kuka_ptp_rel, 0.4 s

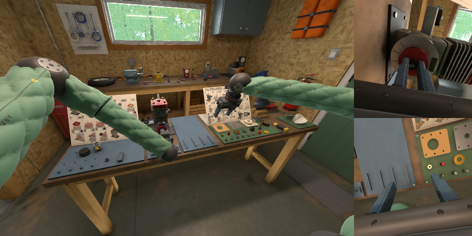R joints 121 77 -111 124 -94 80 -133, 662 -438 193, 35 0 -94, -1 -100 0, 70. L joints 110 5 -133 116 17 -94 -136, 758 -96 61, 99 0 -14, 14 -5 99, 17. Torso joints 525. Base. Camera 148 -29 520, 84 -22 -50, -26 -97 0

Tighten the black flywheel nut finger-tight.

R: PTP_REL {A1 0.01, A2 -0.12, A3 0.01, A4 0.02, A5 0.00, A6 0.05, A7 0.11}
L: PTP_REL {A1 3.05, A2 -3.04, A3 -3.19, A4 0.01, A5 2.74, A6 1.66, A7 -9.14}
L: GRIP(32.2)
